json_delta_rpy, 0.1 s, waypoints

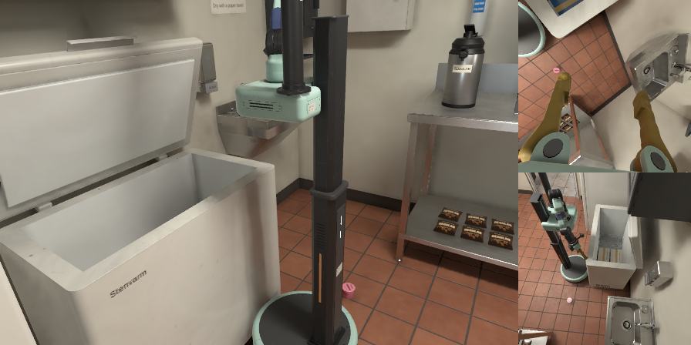R 259 -303 1142, 37 -18 -91, 64 -66 39, 100. Camera -527 929 1356, 55 -73 -40, -81 -58 -6

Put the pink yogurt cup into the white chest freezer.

{"arm": {"position": {"x": -46.7, "y": -37.8, "z": -21.8}, "rotation": {"roll": -5.8, "pitch": 7.0, "yaw": 4.7}}}
